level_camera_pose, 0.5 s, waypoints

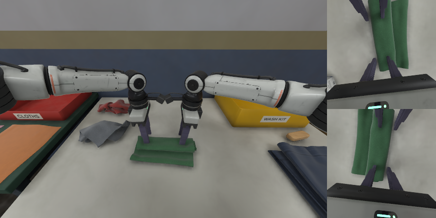R 81 412 362, -9 100 0, 5 0 100, 40. L -71 412 370, 9 100 -1, -6 0 -100, 39. Base. Head 0 36. Camera 449, 0 58 81, 100 0 0
R520603341491600500505500600040 L482603342509600499494500400039 B500500500 E500500

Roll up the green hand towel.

R520606340491600501507500600029 L482607342509600499493500400029
